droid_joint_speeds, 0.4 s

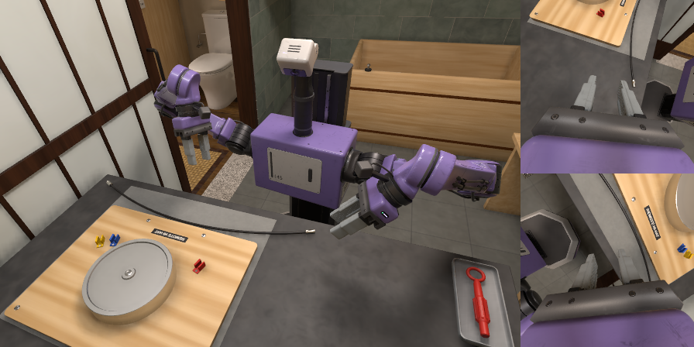R joints 153 58 79 109 90 120 -61, 373 -188 942, 28 22 -94, 95 -22 23, 40. L joints 154 69 63 99 112 97 -67, 452 243 943, 27 -65 -71, -95 -31 -8, 40. Torso joints 393. Base. Camera 917 339 1462, -67 -40 -63, -47 88 -7

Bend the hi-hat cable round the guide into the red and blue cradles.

[0.04, 0.34, -0.27, -0.19, -0.39, 0.23, -0.69, 0.58, -0.07, -0.20, 0.18, 0.28, -0.25, -0.05, 0.51, 0.57, -0.001, 0.000, 0.000, 0.000]
